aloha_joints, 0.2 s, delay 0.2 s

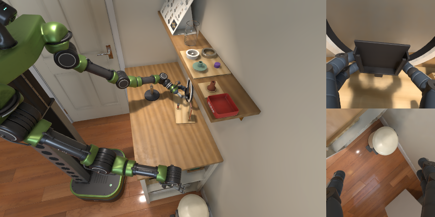R joints 6 39 50 8 -111 12, 691 -275 865, 30 -4 -95, 90 -31 29, 126, tips 0 -75 146, 12 74 147, -12 74 147. L joints 29 38 40 72 -66 15, 798 453 920, 88 7 -47, 8 -100 0, 73, tips 0 45 145, 12 -46 146, -12 -46 146. Torso joints 665. Base. Camera 639 -552 1917, -2 64 -77, 100 5 1
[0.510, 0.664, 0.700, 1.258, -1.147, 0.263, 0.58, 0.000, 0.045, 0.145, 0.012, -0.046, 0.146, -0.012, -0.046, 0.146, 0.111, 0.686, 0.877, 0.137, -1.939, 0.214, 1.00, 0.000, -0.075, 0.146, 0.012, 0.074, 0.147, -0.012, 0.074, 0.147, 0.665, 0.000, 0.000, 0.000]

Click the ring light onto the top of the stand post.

[0.510, 0.641, 0.773, 1.237, -1.163, 0.316, 0.46, 0.000, 0.005, 0.134, 0.012, -0.011, 0.139, -0.012, -0.011, 0.139, 0.111, 0.685, 0.880, 0.137, -1.941, 0.214, 1.00, 0.000, -0.075, 0.146, 0.012, 0.074, 0.147, -0.012, 0.074, 0.147, 0.665, 0.000, 0.000, 0.000]
